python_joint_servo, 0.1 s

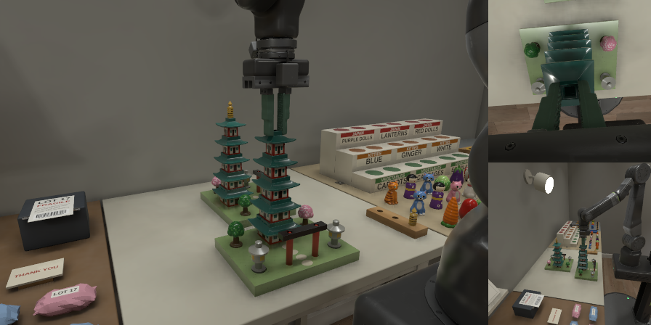R joints -23 16 103 0 61 23, 418 85 240, 0 0 -100, 0 -100 0, 18. Torso joints 474. Base. Camera -72 392 333, 86 -43 -26, -45 -89 -2
arm.servo_j([-0.408, 0.278, 1.796, 0.004, 1.067, 0.403])
arm.gripper.move(0.018)
torso.move(0.474)
base.move(0.000, 0.000, 0.000)

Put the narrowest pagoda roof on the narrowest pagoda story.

arm.servo_j([-0.409, 0.277, 1.797, 0.004, 1.067, 0.404])
arm.gripper.move(0.031)
